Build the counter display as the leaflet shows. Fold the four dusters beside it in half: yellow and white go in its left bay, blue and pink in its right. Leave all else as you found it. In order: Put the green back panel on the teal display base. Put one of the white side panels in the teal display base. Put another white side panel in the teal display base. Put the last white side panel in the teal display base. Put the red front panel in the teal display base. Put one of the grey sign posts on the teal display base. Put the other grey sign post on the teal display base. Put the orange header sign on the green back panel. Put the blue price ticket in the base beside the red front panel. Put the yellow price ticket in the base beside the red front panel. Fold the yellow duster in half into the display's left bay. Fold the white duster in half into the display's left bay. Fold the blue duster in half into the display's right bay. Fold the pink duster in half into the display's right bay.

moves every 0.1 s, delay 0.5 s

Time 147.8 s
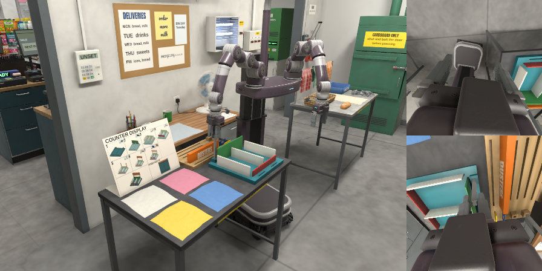C522 R516662644499600499424500566024e540547675 L675658671500600500417500444094e670548717

R496498549
R496498550
R496499550
R496499550501499500500
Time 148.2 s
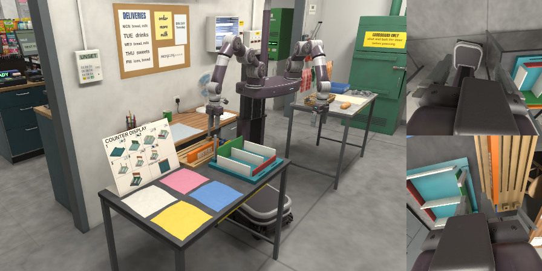C522 R514654656499600499424500565030e540537684 L675658671500600500417500444094e670548717

R496499550
R495499550
R495499549
R496499549
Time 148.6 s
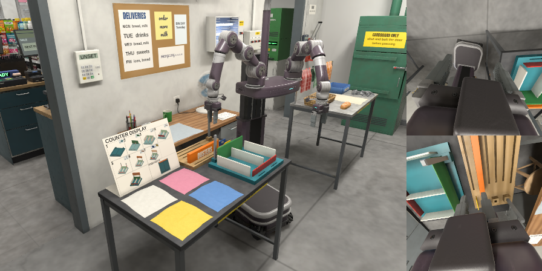C522 R513653677499600499424500566030e535532695 L675658671500600500417500444094e670548717

R496500550
R496502547
R497508538
R498513528
